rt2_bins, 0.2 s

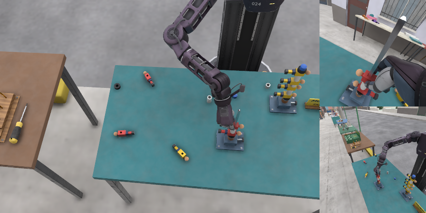R 585 -116 177, 2 34 -94, 100 -5 0, 8, tips 13 24 104, 13 53 106, 6 37 53, -9 36 47, -18 35 43. Base. Camera 1122 -274 1394, -45 -11 -89, -7 99 -8

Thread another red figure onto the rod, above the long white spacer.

0 128 128 126 128 128 128 255 128 130 127 128 126 127 128 128 128 128 128 128 128 128 128 128 128 128
